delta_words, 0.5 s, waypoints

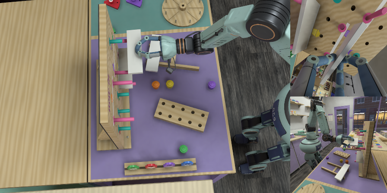R -93 1094 595, -100 8 -5, -8 -100 0, 6, tips 0 -14 143, 4 8 141, -6 8 142. Base. Camera 1368, -6 94 35, 100 6 0

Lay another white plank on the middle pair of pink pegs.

R left 6 down 2 near 1 ccw 1 open 1t500519489i483484485m518485484 B500500500
